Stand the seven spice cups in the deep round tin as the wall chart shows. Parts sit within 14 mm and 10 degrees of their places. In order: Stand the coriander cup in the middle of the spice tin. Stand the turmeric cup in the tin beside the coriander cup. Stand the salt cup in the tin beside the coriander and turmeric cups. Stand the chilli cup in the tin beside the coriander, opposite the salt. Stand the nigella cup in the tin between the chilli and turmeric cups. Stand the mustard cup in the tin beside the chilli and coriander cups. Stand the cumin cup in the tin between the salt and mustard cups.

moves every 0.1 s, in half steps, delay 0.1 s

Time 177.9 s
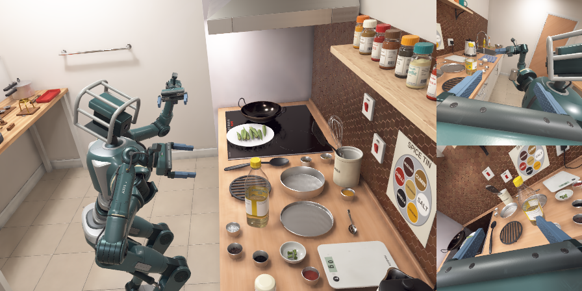C530 R462659502593529520510534407110e398695438 L430648609506507400400502494110e395710679

hold
R500498500 L500498500
R500490500e500490500 L500490500e500490500
R500478500e500478500 L500480500e500478500
R500468500e498468501 L500468500e500468500
R500462500e500462500 L500460500e500462500
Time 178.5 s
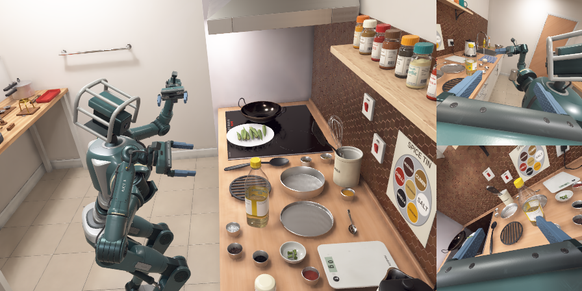C530 R462657502593529520510534407110e398693438 L430646609506507400400502494110e395708679

R500452500e506454500 L500452500e502454499
R500446500e509448501 L500448500e502450499
R500450500e504450500 L500450500e502450499
R500454500e500454500 L500452500e500454500
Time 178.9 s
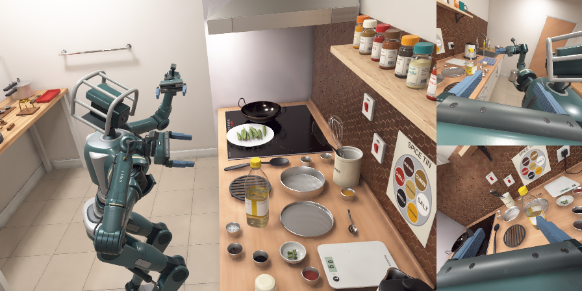C530 R462647502594529520510534407110e399683438 L430636610506507400400502494110e396698679

R500456500e498456501 L500456500e500456500
R500456500e500456500 L500456500e500456500
R500456500e500456500 L500456500e500456500
R500456500e500456500 L500456500e500456500
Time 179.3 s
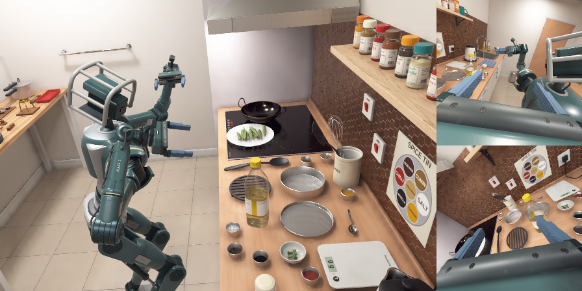C530 R462637502593529520510534407110e399673438 L430626610506507400400502494110e396688679

R500456500e500456500 L500456500e500456500
R500456500e500454500 L500456500e500456500
R500458500e498458501 L500458500e498458501
R500456500e500456500 L500456500e500456500
